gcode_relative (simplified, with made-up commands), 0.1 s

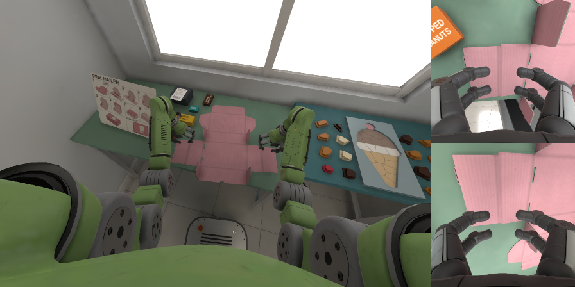R 530 -219 872, 0 25 -97, 0 97 25, 39, tips 18 -28 131, 18 28 130, -18 28 130, -18 -28 131. L 530 217 872, 0 -25 -97, 0 -97 25, 40, tips 18 28 131, 18 -28 131, -18 -28 131, -18 28 131. Base. Head 6 58. Camera 102 7 1557, 53 6 -85, 11 -99 0

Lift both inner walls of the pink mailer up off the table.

T1 G91 G1 X-9.7 Y-16.5 Z-9.5 A0.0 B0.0 C0.0 S39.5
T2 G91 G1 X-9.3 Y16.7 Z-11.0 A0.0 B0.0 C0.0 S39.4
